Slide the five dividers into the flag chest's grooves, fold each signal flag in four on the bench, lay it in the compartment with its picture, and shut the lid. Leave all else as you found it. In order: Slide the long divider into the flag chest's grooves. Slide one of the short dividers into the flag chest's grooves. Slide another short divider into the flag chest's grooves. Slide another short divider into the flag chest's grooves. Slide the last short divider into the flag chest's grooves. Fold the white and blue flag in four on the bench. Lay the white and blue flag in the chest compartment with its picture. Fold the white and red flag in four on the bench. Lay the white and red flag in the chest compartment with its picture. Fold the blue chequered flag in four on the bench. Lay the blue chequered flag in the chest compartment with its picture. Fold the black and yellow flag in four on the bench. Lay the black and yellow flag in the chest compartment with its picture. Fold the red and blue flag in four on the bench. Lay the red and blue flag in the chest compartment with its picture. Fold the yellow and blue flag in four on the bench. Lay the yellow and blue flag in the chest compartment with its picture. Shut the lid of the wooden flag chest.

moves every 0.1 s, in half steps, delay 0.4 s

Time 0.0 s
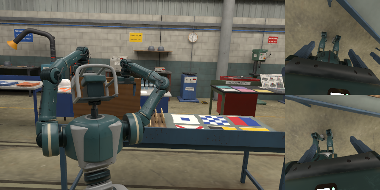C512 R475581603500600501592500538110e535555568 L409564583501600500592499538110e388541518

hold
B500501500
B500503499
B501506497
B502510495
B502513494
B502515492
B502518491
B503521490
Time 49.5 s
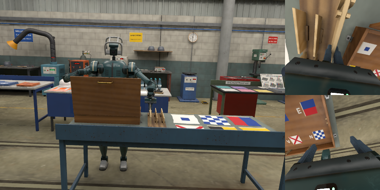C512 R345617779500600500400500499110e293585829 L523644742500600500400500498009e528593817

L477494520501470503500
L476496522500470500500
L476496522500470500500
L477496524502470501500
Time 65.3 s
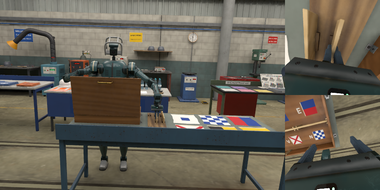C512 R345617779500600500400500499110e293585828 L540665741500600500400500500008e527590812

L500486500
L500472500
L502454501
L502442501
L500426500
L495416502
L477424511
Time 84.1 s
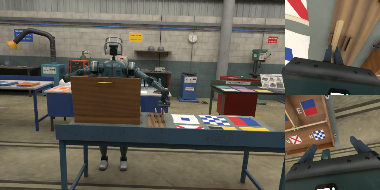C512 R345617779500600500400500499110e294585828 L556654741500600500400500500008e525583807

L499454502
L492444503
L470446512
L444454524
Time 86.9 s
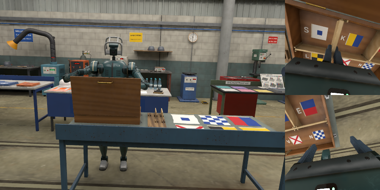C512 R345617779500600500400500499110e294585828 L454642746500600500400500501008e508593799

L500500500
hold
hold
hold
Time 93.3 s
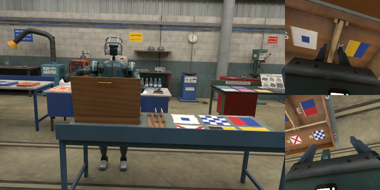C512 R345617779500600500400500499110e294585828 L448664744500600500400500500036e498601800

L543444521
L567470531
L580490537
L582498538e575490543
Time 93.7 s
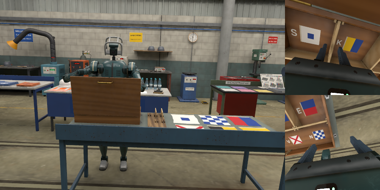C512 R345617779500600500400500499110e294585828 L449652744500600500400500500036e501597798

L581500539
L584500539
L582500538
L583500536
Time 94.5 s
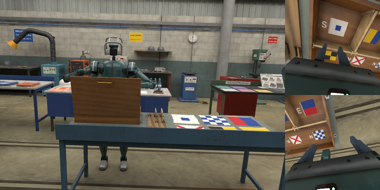C512 R345617779500600500400500499110e294585828 L479643759500600500400500500036e528592816

L584500539
L584500539
L582500538
L582498538
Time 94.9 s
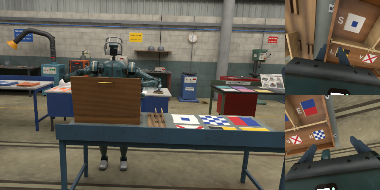C512 R345617779500600500400500499110e294585828 L497643768500600500400500500036e540586829

L584498539
L582500538
L582508538
L575516534
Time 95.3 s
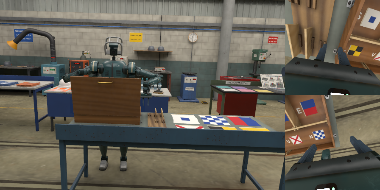C512 R345617779500600500400500499110e294585828 L515643777499600500400499500036e548577843

L550532525
L526546510
L509546504
L502534501
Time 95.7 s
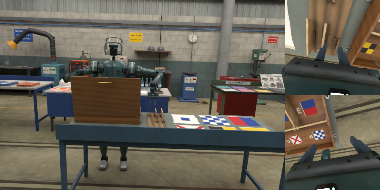C512 R345617779500600500400500499110e294585828 L533643785499600500400499500036e551565854

L500518500
hold
hold
hold
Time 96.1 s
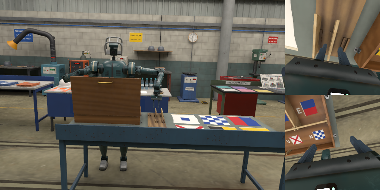C512 R345617779500600500400500499110e294585828 L540652789499600500400499500036e552565855

hold
L500510500
L500524500
L500540500501500498500
L501546498
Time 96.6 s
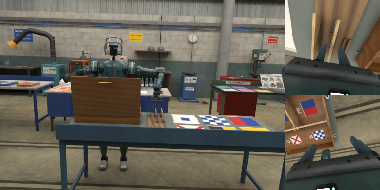C512 R345617779500600500400500499110e294585828 L540653789500600500400500500036e552565855

L501540498
L502528501
L499516502
L500506500
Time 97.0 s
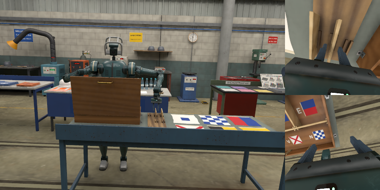C512 R345617779500600500400500499110e294585828 L540660789500600501400500500036e551568854

hold
hold
L500500500500500500464
hold
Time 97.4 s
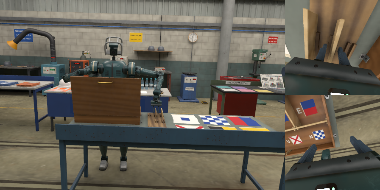C512 R345617779500600500400500499110e294585828 L540665789500600500400500500036e550572852

hold
hold
hold
hold
hold
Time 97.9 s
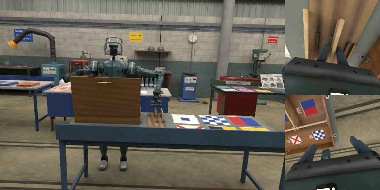C512 R345617779500600500400500499110e294585828 L540665789500600500400500500018e550572852

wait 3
L500486500
L500472500
L500454500
L500442500
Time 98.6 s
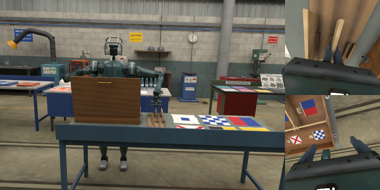C512 R345617779500600500400500499110e294585828 L540665789500600500400500500008e550572852

L500424500
L494416499499502502500
L473426491
L450444480
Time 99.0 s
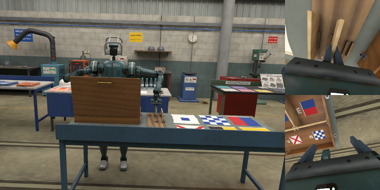C512 R345617779500600500400500499110e294585828 L540660789501600500400501500008e551569854

L430466470500500500500
L418482467
L415490470e488544452
L415492474
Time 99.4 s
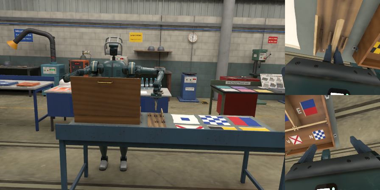C512 R345617780500600500400500499110e294585828 L538643788500600500400500500008e552562857

L411494481
L409498491
L408498497
L411498501
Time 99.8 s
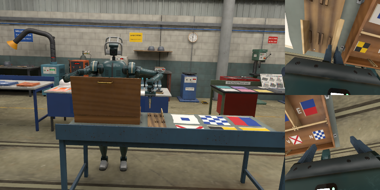C512 R345617779500600500400500499110e294585828 L521638781500600500400500500008e550570849

L410500503
L407502504
L409502504
L409500504
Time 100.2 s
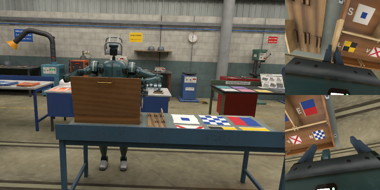C512 R345617779500600500400500499110e294585828 L501637778500600500400500500008e546579838

L409500504
L407500504
L408500502
L410500503499500502500e438518450
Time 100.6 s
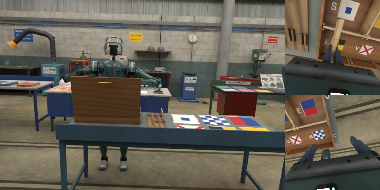C512 R345617779500600500400500499110e294585828 L481637778500600500400500500008e538589827

L409500504e439500443
L409500504e438494445
L409500504e432490447
L409500504e427494453
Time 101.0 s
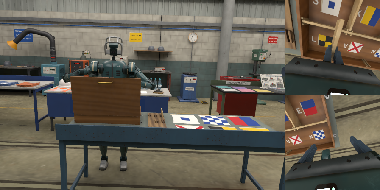C512 R345617779500600500400500499110e294585828 L462637778500600500400500500008e525596815

L411500504e423502462
L409500504e417504469
L408502506e420488468
L410506512e422486473
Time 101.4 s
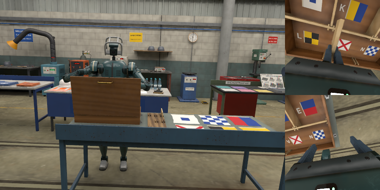C512 R345617779500600500400500499110e294585828 L441638779500600499400500500008e511596803

L416514521e425502486
L425524530e430514497
L437526534
L449524531
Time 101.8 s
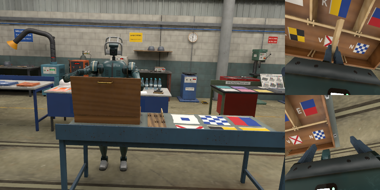C512 R345617779500600500400500499110e294585828 L419638780500600499400500500008e489594793

L461518525
L474512516
L487506509
hold
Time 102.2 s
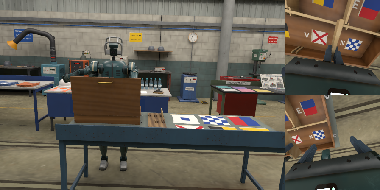C512 R345617779500600500400500499110e294585828 L404643785500600499400500500008e476597793

hold
L500500500
hold
hold
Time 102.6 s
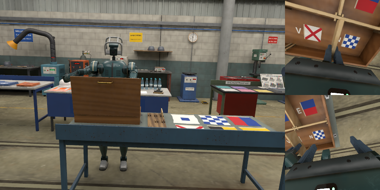C512 R345617779500600500400500499110e294585828 L399645788500600499400500500008e473598794

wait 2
L501500498503500499500
L502502496
L500504496
L501504498
L500504500
L500506500
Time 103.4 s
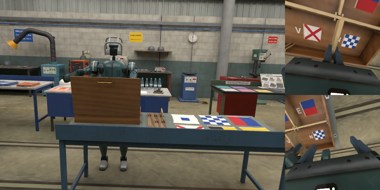C512 R345617779500600500400500499110e294585828 L399646788500600500400500500008e473599794

L500508500
L500508500
L500510500
L500512500
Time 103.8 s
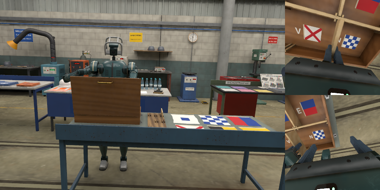C512 R345617779500600500400500499110e294585828 L399647788500600500400500500008e473599794

L500512500
L500510500
L500510500
L500510500
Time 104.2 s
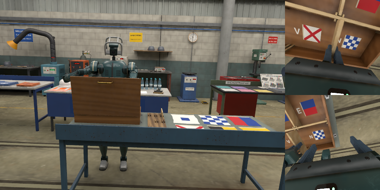C512 R345617779500600500400500499110e294585828 L399649788500600500400500500008e473600794

L500512500
L500512500
L500510500
L500510500
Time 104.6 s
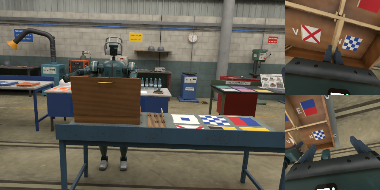C512 R345617779500600500400500499110e294585828 L399651788500600500400500500008e473601795

L500512500
L500512500
L500510500
L500510500
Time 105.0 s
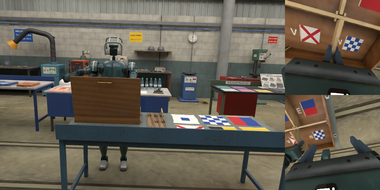C512 R345617779500600500400500499110e294585828 L399654788500600500400500500008e473602796

L500510500
L500512500
L500512500
L500510500
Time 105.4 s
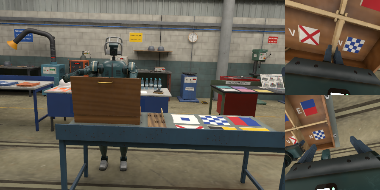C512 R345617779500600500400500499110e294585828 L399656788500600500400500500008e473602796

L500510500
L500510500
L500512500
L500512500
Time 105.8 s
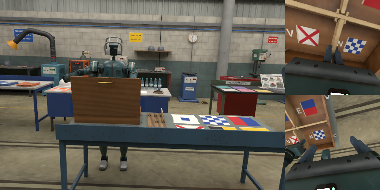C512 R345617779500600500400500499110e294585828 L399659788500600500400500500008e473603797

L500510500
L500510500
L500512500
L500512500
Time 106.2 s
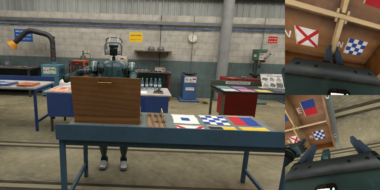C512 R345617779500600500400500499110e294585828 L399661788500600500400500500008e473604797

L500510500
L498510499
L500510500
L500500500
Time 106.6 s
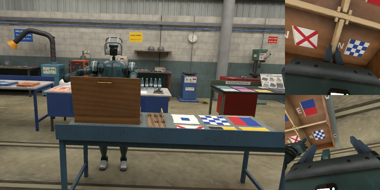C512 R345617779500600500400500499110e294585828 L399664788500600500400500500008e473606798

hold
hold
hold
hold
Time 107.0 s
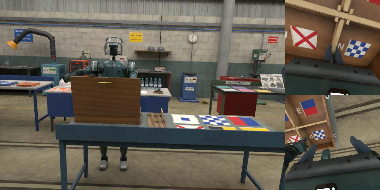C512 R346617780500600500400500499110e294585828 L399665788500600500400500500008e473606798

hold
L500500500500500500528
hold
hold
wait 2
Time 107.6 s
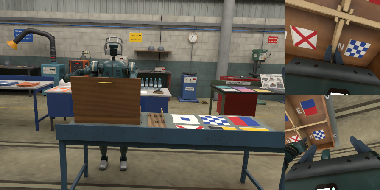C512 R345617779500600500400500499110e294585828 L399665788500600500400500500009e473606798

hold
hold
hold
L500486500
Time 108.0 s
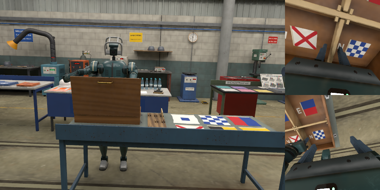C512 R345617779500600500400500499110e294585828 L399665788500600500400500500036e473606798

L500472500500498500500
L500456500
L502442501
L509426500
L522424500
L551446500
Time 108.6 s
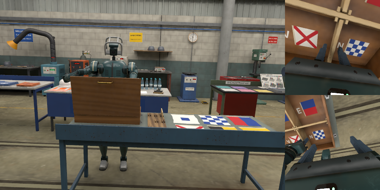C512 R345617779500600500400500499110e294585828 L399661788500600500400500500036e473604797

L579474498e577488497
L593492496e591490504
L595498497
L592500498
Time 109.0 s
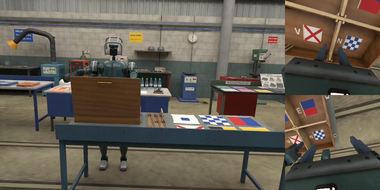C512 R345617779500600500400500499110e294585828 L401647788500600500400500500036e475600795

L594500499
L596500500
L594500499
L592500498
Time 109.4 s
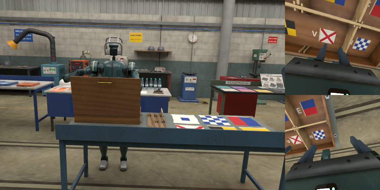C512 R345617779500600500400500499110e294586828 L422643788500600500400500499036e498598798

L592500498
L594500499e581468553
L594500499e576462555
L594500499e569460558
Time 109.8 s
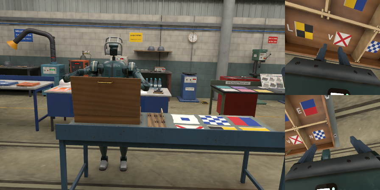C512 R345617779500600500400500499110e294586828 L440643788500600500400500499036e513596804

L594500499
L592500498
L594500499
L594500499
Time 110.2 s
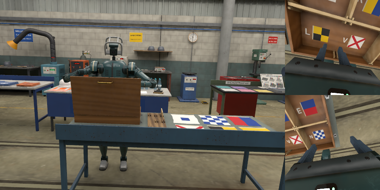C512 R345617779500600500400500499110e294585828 L461643788500600500400500499036e530589816

L595500497
L595500497
L592500498
L594498499
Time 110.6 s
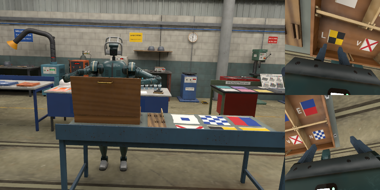C512 R345617779500600500400500499110e294586828 L484643789500600500400500499036e545578834

L594498499
L594500499
L594500499
L595500497
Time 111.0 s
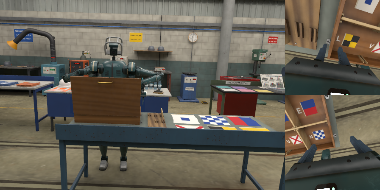C512 R345617779500600500400500499110e294586828 L501643789500600500400500499036e549572844

L592500498
L594500499
L595500497
L594506499
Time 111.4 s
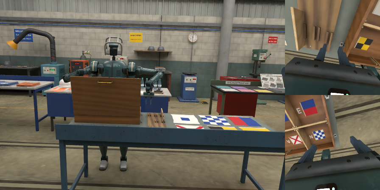C512 R345617779500600500400500499110e294586828 L525643789499600501400499499036e552563855

L589514499
L561532499
L530548499
L511546501
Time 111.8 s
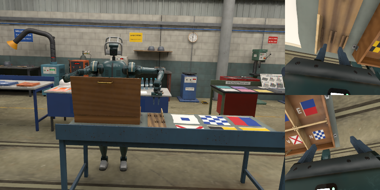C512 R345617779500600500400500499110e294586828 L542643789499600500400499499036e552560858

L502536501
L500518500
hold
hold
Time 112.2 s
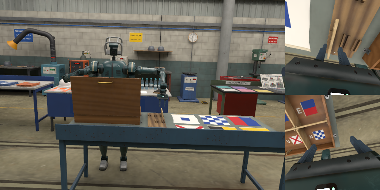C512 R345617779500600500400500499110e294586828 L556649789499600500400499499036e552562857

hold
hold
L498512499
L499524497
L499538497
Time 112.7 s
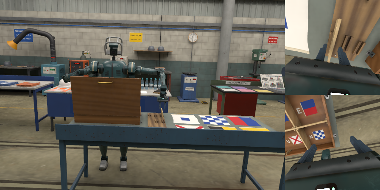C512 R345617779500600500400500499110e294586828 L556654790500600500400500499036e552564855

L499546497498500499500
L499540497
L499528497
L498514499
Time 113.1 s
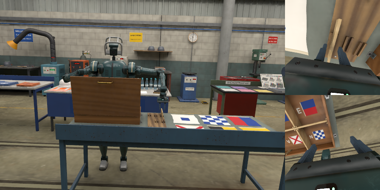C512 R345617779500600500400500499110e294586828 L556657789500600500400500499036e552565855

hold
hold
hold
L501500498500502500464
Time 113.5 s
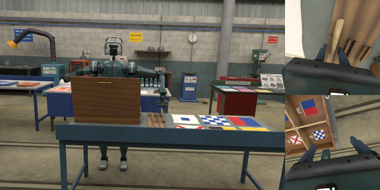C512 R345617779500600500400500499110e294586828 L556665789500600500400500499036e551569852

hold
L500500500500500500500
hold
hold
hold
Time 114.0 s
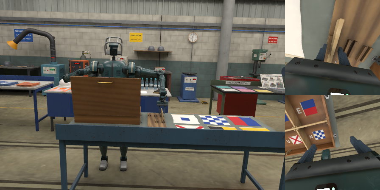C512 R345617779500600500400500499110e294586828 L556665789500600500400500500029e551569852

hold
hold
hold
hold
